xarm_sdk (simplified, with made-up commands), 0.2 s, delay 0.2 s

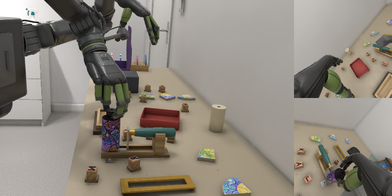R 425 -19 120, 1 1 -100, 76 -65 0, 34, tips 15 22 124, 24 71 125, 7 72 125, -10 40 66, -21 39 59. L 414 254 261, 0 0 -100, -100 0 0, 96, tips 15 12 123, 21 -106 124, 4 -106 125, -13 -107 122, -28 -104 102. Base. Camera 615 -640 358, -16 94 -30, 98 19 6
right.set_servo_cartesian([425.3, -18.9, 119.9, -179.9, -0.7, 49.4])
right.set_gripper_position(303)
right.move_thumb(14.9, 22.4, 124.1)
right.move_index(23.8, 71.4, 125.1)
right.move_middle(6.7, 71.8, 125.3)
right.move_ring(-9.6, 40.1, 66.0)
right.move_little(-20.9, 39.2, 59.4)
left.set_servo_cartesian([413.8, 253.5, 261.4, 179.8, -0.1, -89.9])
left.set_gripper_position(850)
left.move_thumb(15.0, 12.0, 123.1)
left.move_index(21.1, -105.7, 124.2)
left.move_middle(4.0, -106.2, 125.3)
left.move_ring(-12.6, -106.9, 121.5)
left.move_little(-28.2, -104.4, 102.2)
base.move(0.0, 0.0, 0.0)

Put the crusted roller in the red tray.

right.set_servo_cartesian([426.1, -18.9, 117.8, -179.9, -0.3, 2.3])
right.move_thumb(15.4, 21.8, 124.1)
right.move_index(23.5, 71.8, 125.1)
right.move_middle(6.6, 72.2, 125.4)
right.move_ring(-9.7, 40.5, 65.2)
right.move_little(-21.4, 39.2, 58.7)
left.set_servo_cartesian([414.2, 253.2, 261.2, 179.8, 0.0, -89.9])
base.move(-0.1, 0.1, 0.0)
